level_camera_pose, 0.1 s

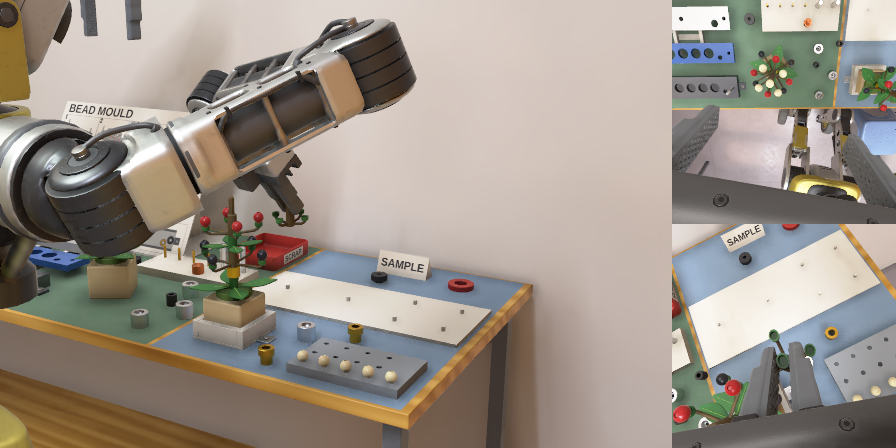R -66 319 1213, 43 78 45, 72 0 -69, 11. L -358 85 1405, 0 100 0, 74 0 -67, 110. Base. Camera 527, 0 28 96, 100 0 0
R484580553543578545572500431011 L411521601500600500574500433110 B500500500

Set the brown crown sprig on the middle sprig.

R474572550543579545572500431010 L410521601
